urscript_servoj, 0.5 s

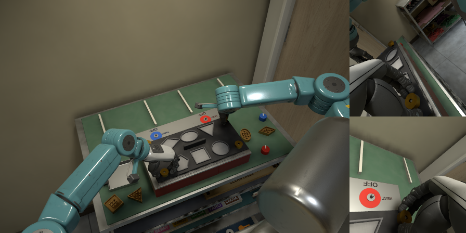R joints 114 15 -95 90 66 -102 112, 591 -86 933, 0 1 -100, 76 -65 0, 16, tips 9 32 123, 25 61 125, 7 65 125. L joints 120 60 -102 111 122 -60 -43, 467 189 933, 0 0 -100, -6 100 0, 29, tips 15 -25 124, 24 -69 125, 6 -69 125. Torso joints 188. Base. Camera 14 309 1683, 64 -23 -73, -37 -93 -3
servoj([1.9915, 0.2657, -1.6600, 1.5770, 1.1512, -1.7875, 1.9611]) # right
rq_move(213) # right
set_thumb([0.009, 0.032, 0.123]) # right
set_index([0.025, 0.061, 0.125]) # right
set_middle([0.007, 0.065, 0.125]) # right
servoj([2.1014, 1.0542, -1.7831, 1.9428, 2.1379, -1.0514, -0.7502]) # left
rq_move(178) # left
set_thumb([0.015, -0.025, 0.124]) # left
set_index([0.024, -0.069, 0.125]) # left
set_middle([0.006, -0.069, 0.125]) # left
set_torso([0.188])
set_base([0.000, 0.000, 0.0000])

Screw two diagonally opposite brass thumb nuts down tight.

servoj([1.9972, 0.2844, -1.6553, 1.6003, 1.1464, -1.7667, 1.9078]) # right
rq_move(191) # right
set_thumb([0.009, 0.026, 0.123]) # right
set_index([0.025, 0.066, 0.125]) # right
set_middle([0.007, 0.071, 0.125]) # right
set_thumb([0.016, -0.025, 0.124]) # left
set_middle([0.006, -0.069, 0.126]) # left
set_base([0.000, 0.000, -0.0001])
